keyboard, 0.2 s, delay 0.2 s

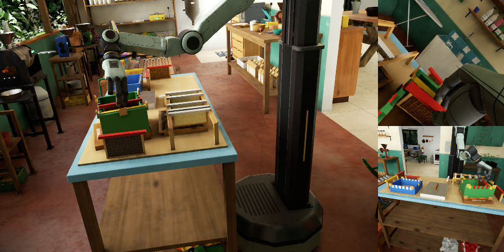R -303 374 1143, -10 99 -13, 32 -10 -94, 13, tips 19 39 148, 31 71 150, 8 70 150, -14 52 67. Base. Camera 1403, -3 40 91, 100 8 0

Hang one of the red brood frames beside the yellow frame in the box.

> f5 x13 thumb 0 -2 0 index 1 1 0
